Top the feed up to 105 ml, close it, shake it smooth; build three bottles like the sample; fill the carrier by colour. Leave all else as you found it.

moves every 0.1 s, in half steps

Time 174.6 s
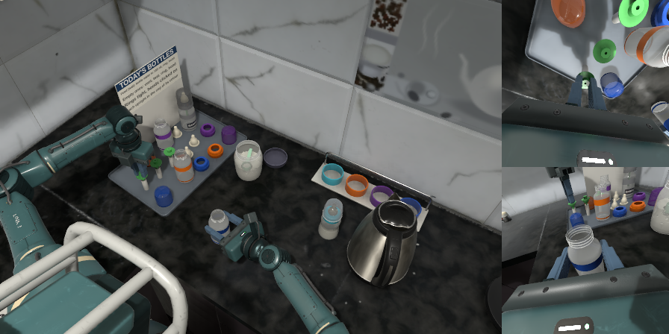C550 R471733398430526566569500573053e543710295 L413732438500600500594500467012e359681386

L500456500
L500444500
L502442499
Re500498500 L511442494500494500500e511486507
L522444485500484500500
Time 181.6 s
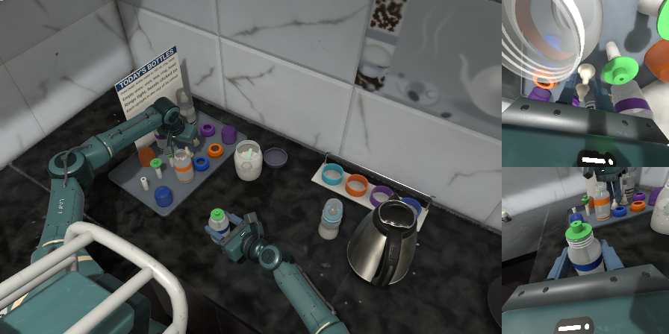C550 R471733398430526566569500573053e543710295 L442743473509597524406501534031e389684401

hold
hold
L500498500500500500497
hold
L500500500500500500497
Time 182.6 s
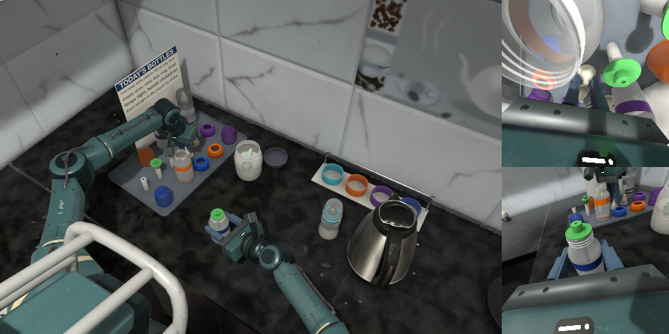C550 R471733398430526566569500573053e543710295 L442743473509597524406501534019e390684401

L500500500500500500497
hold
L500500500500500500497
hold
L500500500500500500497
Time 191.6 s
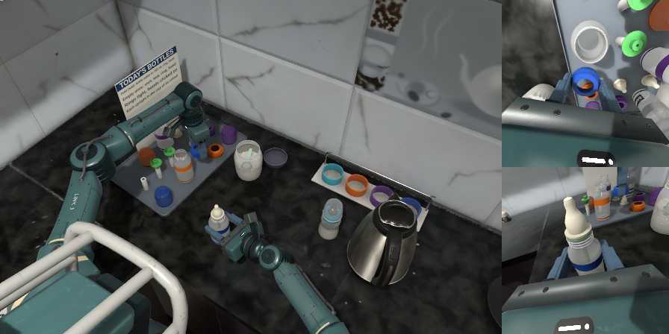C550 R471733398430526566569500573053e543710295 L454729459501600500448500586050e404679403

L508416468501536502500
L513412452500544500500
L521418430500552500500
L525430409498556501500
L530452392498560501500
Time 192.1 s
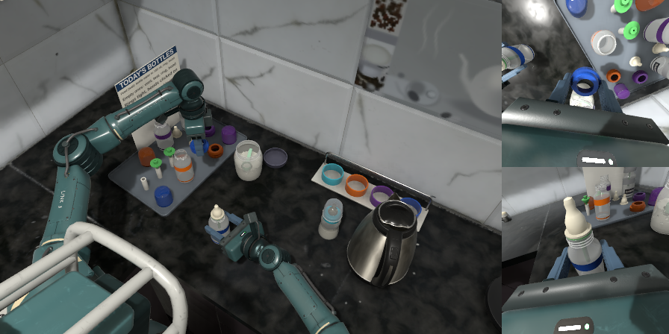C550 R471733398430526566569500573053e543710295 L459708441500600501492499600050e398671402

L534474384498560501500e482490496
L537492379498560501500e488496497
L536500377497558500500e497500500
L534504379497552500500e508500501
L535506383499544498500e517498502
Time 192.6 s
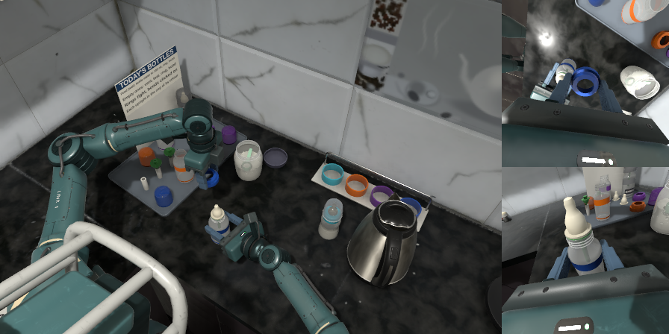C550 R471733398430526566569500573053e543710295 L469706409500600501543500590050e396669402

L530510402499534498500
L523518426497524500500
L515536458498514501500
L506552482498506501500
L502554496
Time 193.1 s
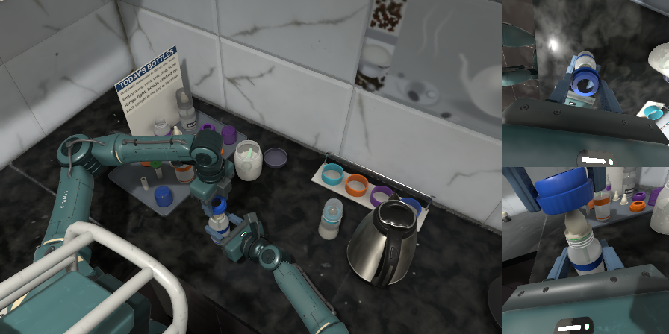C550 R471733398430526566569500573053e543710295 L473714395500600500557501582050e400672402

L500546500
L500528500
hold
hold
hold
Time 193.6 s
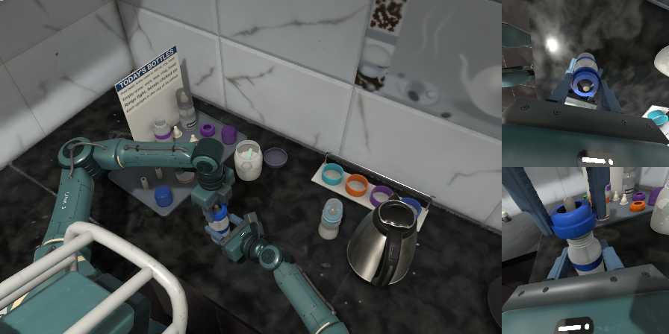C550 R471733398430526566569500573053e543710295 L473719395500600500556501583050e399674403

hold
L499500506492500493500
L498502507486500488500
L495506507483500488500
L498508504486500488500
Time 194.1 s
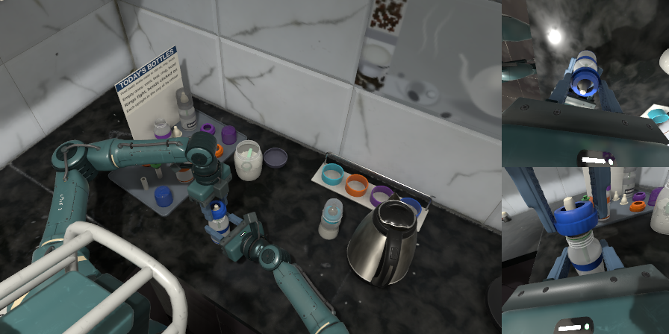C550 R471733398430526566569500573053e543710295 L472720397507599490557504582050e395676402

L502508499491500495500
L502504496
L503502495501500502500
L503502495504500502500
L502504496511500507500
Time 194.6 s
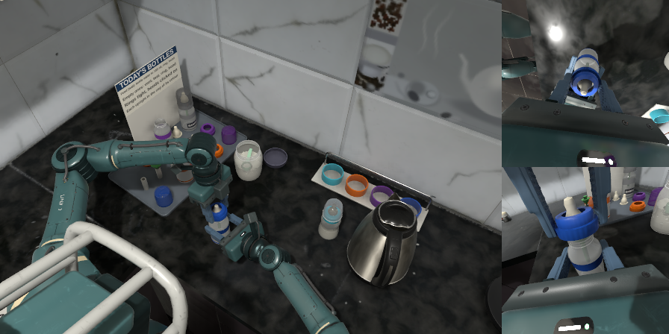C550 R471733398430526566569500573053e543710295 L473721396508599489557505582050e394677402

L500504500516500510500e517486502
L500504500516500510500
L500504503513500507500
L500506500507500505500
L500506500
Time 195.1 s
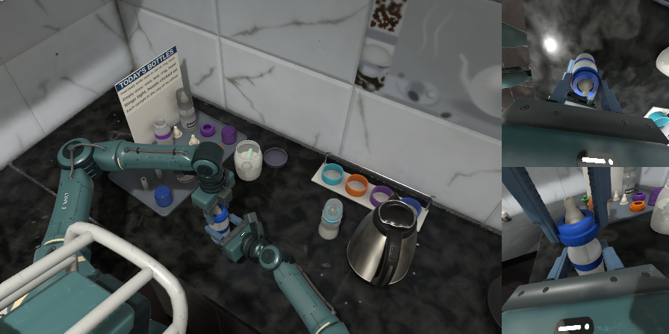C550 R471733398430526566569500573053e543710295 L473723396500600500556500583050e398675403

L500506500
hold
hold
hold
L500506500
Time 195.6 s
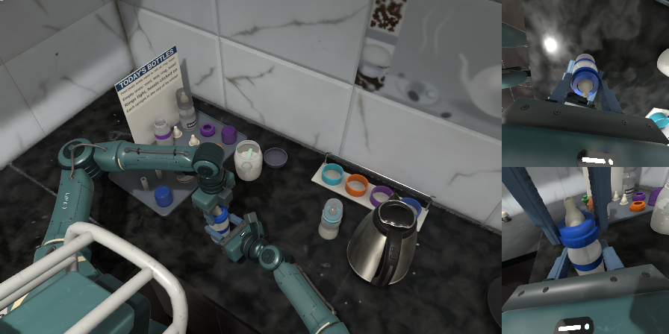C550 R471733398430526566569500573053e543710295 L473723396500600500556500583050e398675403

L500512500500504500500
L500510500500524500500
L498504501502548499500
L498504501502574499500
L500504500503594500500e500498500
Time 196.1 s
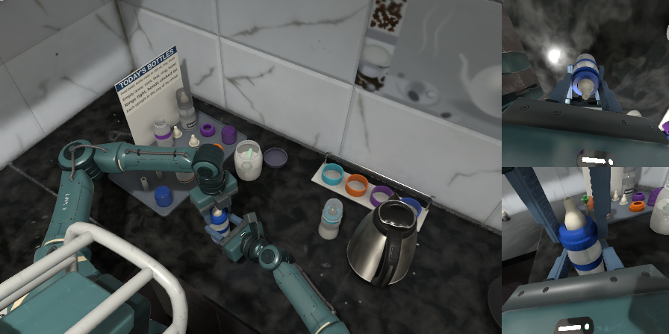C550 R471733398430526567569500573053e543710295 L473724396500600499585500553050e398677403

L501504502503602500500
L501504502502606499500
L500504503502606496500
L500504503502604496500
L501504502503604498500e497502500
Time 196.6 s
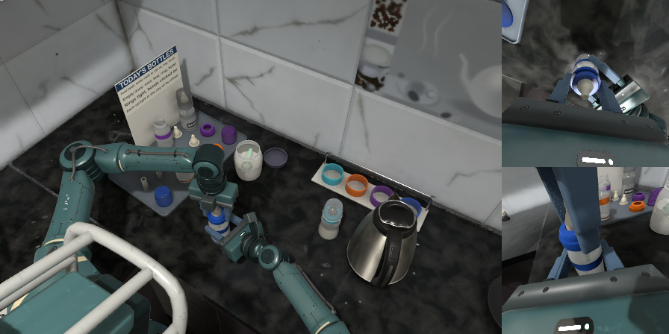C550 R471733398430526567569499572053e543709295 L473724396499600499592501461050e399677403

L501504502502606496500
L501504502500606497500
L501504502500602497500e497500500
L501504502500586497500
L501504502500564497500
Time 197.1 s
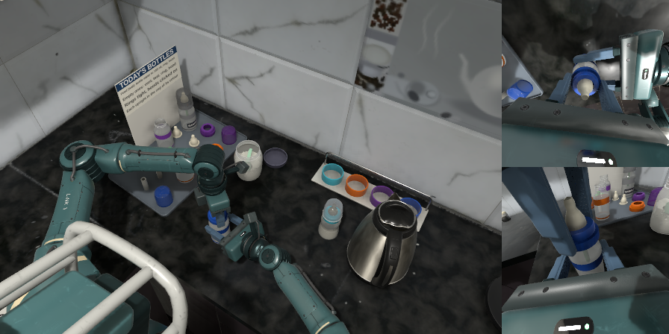C550 R471733398430526567569500572053e543710295 L473725396499600500530500405050e399677403

L501504502500536497500
hold
hold
L500504500499500498516
hold
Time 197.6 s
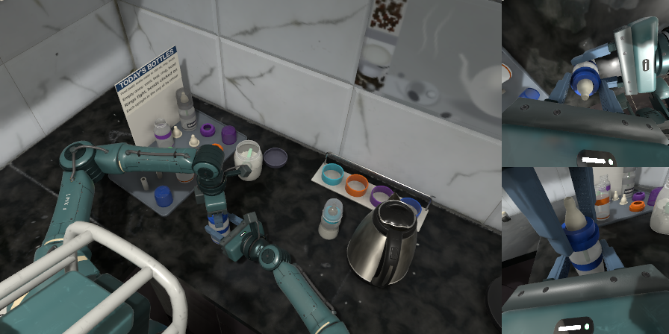C550 R471733398430526566569500573053e543710295 L473725396499600500520500402056e398677403

hold
hold
L502500499500496500500
L503500500500474500500
L501500502500448500500
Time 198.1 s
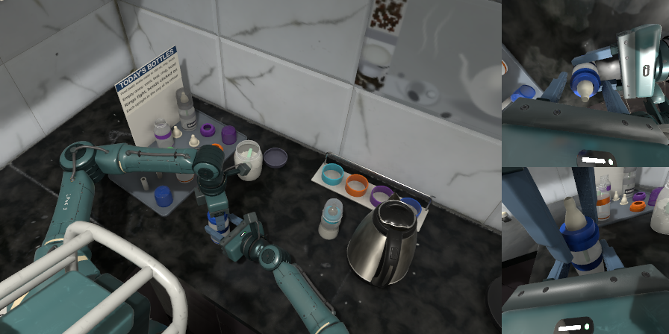C550 R471733398430526566569500573053e543710295 L473725396500600500533500406066e398678403

L500500500500418500500e497496500
L499500498500398500500
L502498499500388500500
L500500500499386498500e502494499
L500500500499384498500
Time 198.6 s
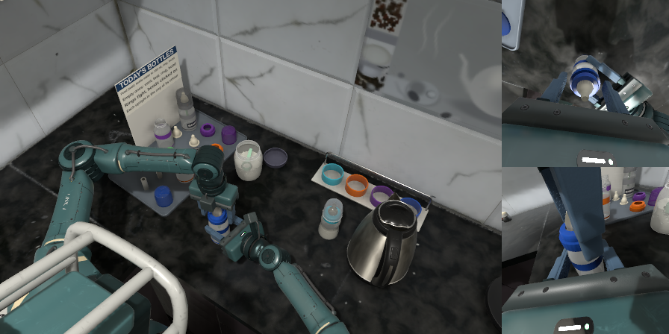C550 R471733398430526566569500573053e543710295 L473725396501600500596499473066e398677403

L500500500498384501500
L502500499498386501500
L502500499498386501500e503496500
L500500500500386500500
L501500502500384500500
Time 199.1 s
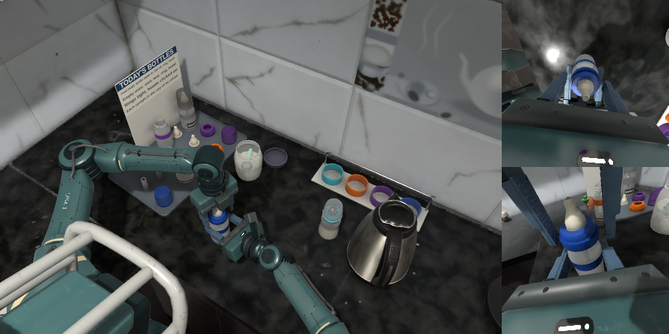C550 R471733398430526566569500573053e543710295 L473725396500600500570499571066e398676403

L501502502498384501500e500496500
L501500502498386501500
L500498500500386500500
L498500501500386500500
L498500501500386500500e497494500
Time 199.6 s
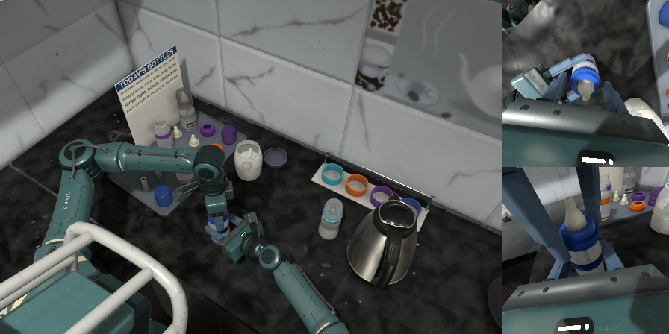C550 R471733398430526566569500573053e543710295 L473725396500600500472499596066e399676403

L500500500500384500500
L500500500499384498500
L500500500497390500500
L498500501498408501500e497494500
L500500500500430500500
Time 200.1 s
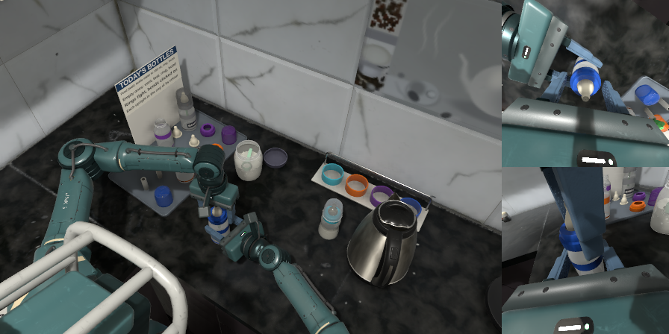C550 R471733398430526566569500573053e543710295 L473725396499600500405499533066e399675403

L500500500500460500500
L500500500500486500492
hold
L500500500500502500492
L500500500500502500492
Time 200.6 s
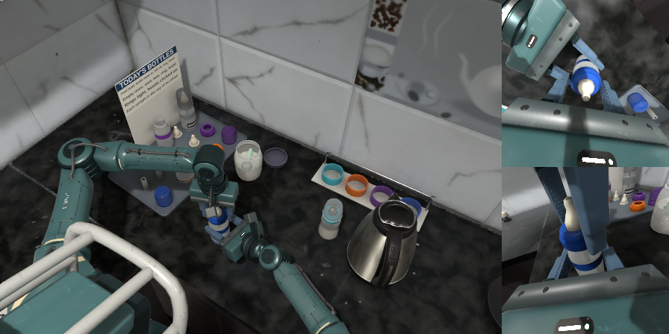C550 R471733398430526566569500573053e543710295 L473725396500600500402500522053e398675403

L500500500500500500500
L500500500500500500492
hold
L500500500500500500492
hold
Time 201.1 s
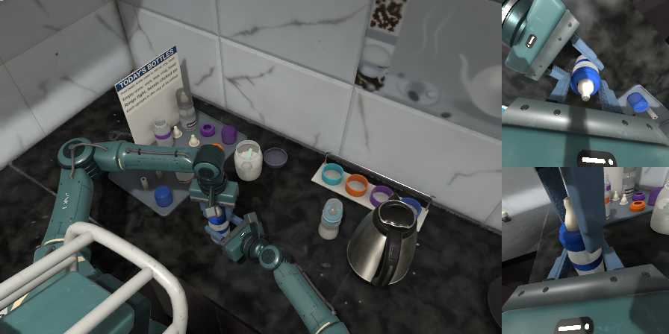C550 R471733398430526566569500573053e543710295 L473725396499600500402499522051e398675403

hold
L502500499500522500500
L502500499500548500500
L502500499500574500500
L500500500500592500500
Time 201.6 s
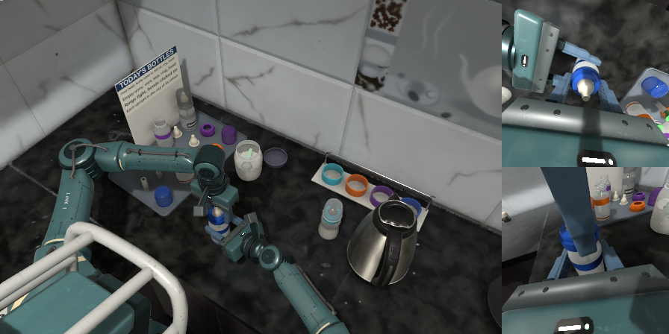C550 R471733398430526566569500573053e543710295 L473725396499600500419499559051e399675403

L500500500502600499500e497498500
L500500500502600499500
L500500500500600500500
L500502500500602500500
R500500500500500500500 L500500500502602499500e497500500
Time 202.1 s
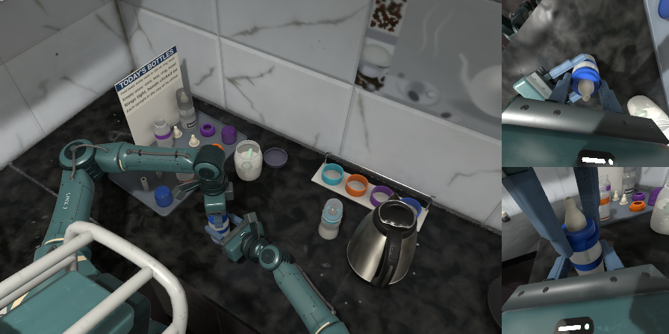C550 R471733398430526566569500573053e543710295 L473725396500600500499500600051e399676403

L500500500502600499500
L500500500502600499500
L500500500502602499500
L500500500502602499500e497498500
L498500501502602499500
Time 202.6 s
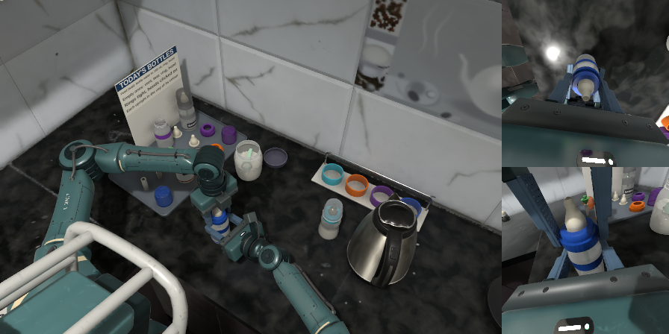C550 R471733398430526567569500572053e543710295 L473726396500600500580500560051e399677403

L498500501502602499500
L500500503502600499500
L501500502502600499500e497496500
R500500497 L501500502502602499500
L501500502502602499500
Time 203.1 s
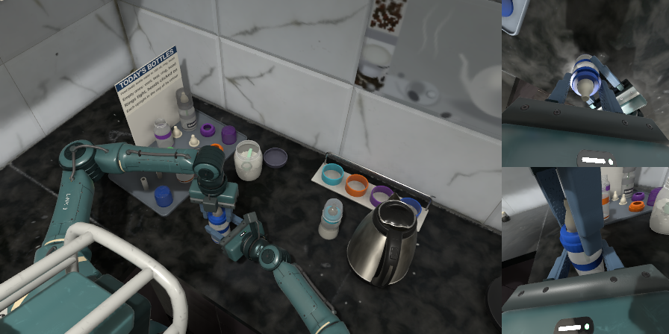C550 R471733398430526567569500572053e543710295 L473726395499600499596501471051e399677403

L500500503500600497500
L500500503500600497500
L501500502500598497500e497500500
L501500502502584499500
L501500502502562499500
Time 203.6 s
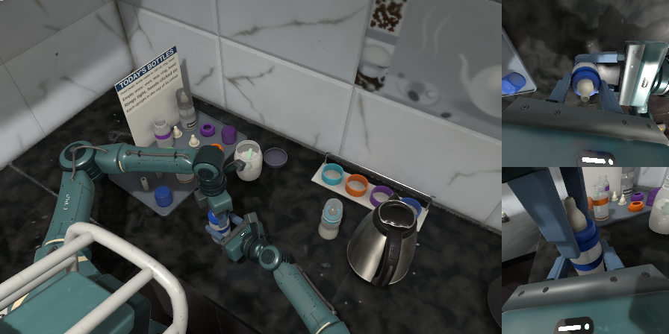C550 R471733398431526567570500572053e543710295 L473726396499600500543500410051e398678403

L500500500502536499500
hold
hold
hold
L500500500500504500516
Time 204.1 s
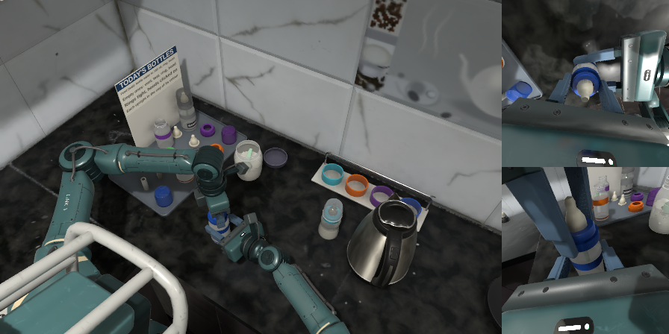C550 R471733398431526567570500572052e543710295 L473726396500600500535500406052e398678403

hold
hold
hold
hold
hold
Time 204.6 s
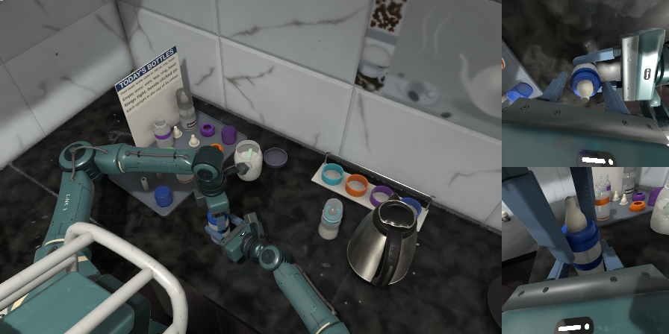C550 R471733398430526566569500573052e543710295 L473726396500600500533500406066e398678403

L500478500
L500456500
L500446500
L500444500
L500442500498496501500e504474499
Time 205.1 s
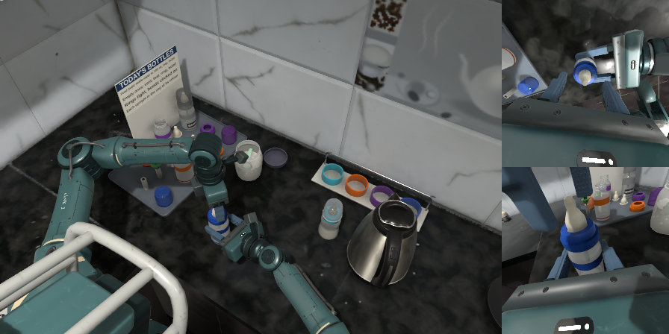C550 R471733398430526566569500573052e543710295 L473714396500600500533500406066e399674403

L498440501498492501500e506470498
L488440507496486501500
L475446517496478501500
L458474531494470502500
L447506539491464502500
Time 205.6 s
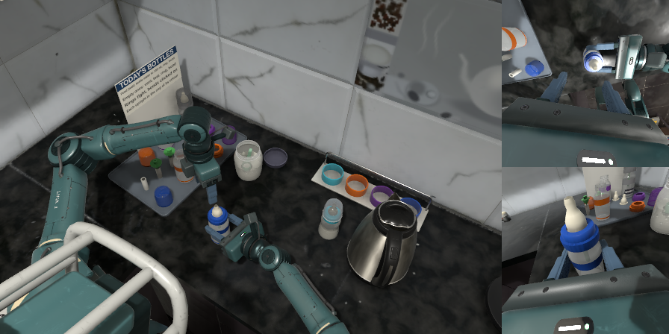C550 R471733398430526567569500573052e543710295 L466702400500600495551496414066e396669402

L436536548488452504500
L428556554488442507500
L425564557486438508500
L425562554487438510500e442516482
L424562555487438513500
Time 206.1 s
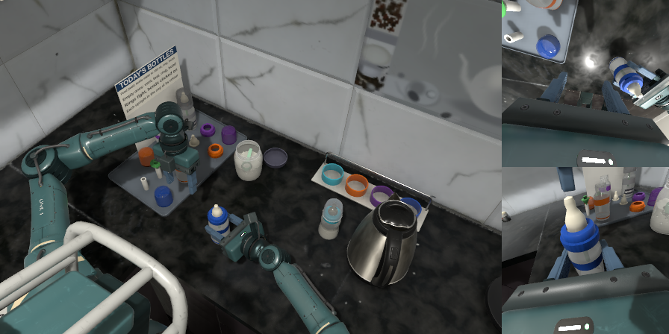C550 R471733398430526567569500573052e543710295 L447717415498599483589493454066e379676398

L425562557487440513500
L428560554489450511500
L436552548493462511500
L452540536496474508500
L467528523498484504500
